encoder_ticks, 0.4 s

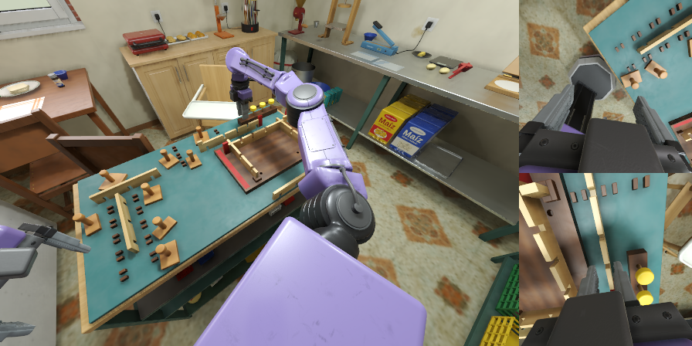R joints 107 54 65 43 -39 -110 -50, 578 -564 116, 0 0 -100, 96 -28 -1, 26. L joints 159 33 52 117 -9 -94 116, 370 110 251, 0 0 -100, 48 -88 0, 94. Torso joints 674. Base. Head -52 52. Camera 96 -60 563, 38 -49 -78, -79 -61 0
3270,2657,2789,2539,1599,794,1474,26,3852,2424,2643,3376,1942,973,3364,94,674,0,0,2048,1452,2635

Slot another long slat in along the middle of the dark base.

3182,2672,2818,2560,1543,896,1436,26,3852,2426,2642,3377,1941,974,3364,94,674,0,0,2048,1453,2635
